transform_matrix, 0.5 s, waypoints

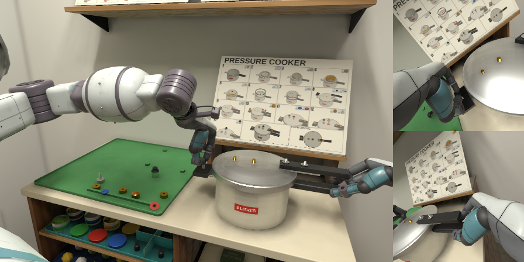R 827 -321 109, -21 80 -57, 97 25 0, 10, tips 22 37 153, 23 81 154, 9 55 78. L 741 26 118, -1 0 -100, -99 -16 1, 2, tips 25 -41 134, 27 -72 136, 9 -54 85. Base. Camera 137 -352 455, 79 52 -32, 56 -83 1
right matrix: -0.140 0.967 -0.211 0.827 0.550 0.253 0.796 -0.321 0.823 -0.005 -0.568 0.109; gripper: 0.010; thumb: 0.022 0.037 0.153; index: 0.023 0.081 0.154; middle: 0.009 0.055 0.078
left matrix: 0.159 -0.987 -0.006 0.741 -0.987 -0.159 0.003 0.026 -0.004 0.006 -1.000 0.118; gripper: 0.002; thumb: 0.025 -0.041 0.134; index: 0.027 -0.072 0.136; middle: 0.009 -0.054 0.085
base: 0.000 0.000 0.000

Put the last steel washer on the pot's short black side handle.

right matrix: -0.140 0.967 -0.212 0.827 0.550 0.254 0.796 -0.321 0.823 -0.005 -0.568 0.109; gripper: 0.000; thumb: 0.025 0.067 0.142; index: 0.028 0.052 0.143
left matrix: 0.158 -0.987 -0.007 0.738 -0.987 -0.158 0.003 0.022 -0.004 0.007 -1.000 0.116; gripper: 0.000; thumb: 0.025 -0.044 0.133; index: 0.027 -0.069 0.135
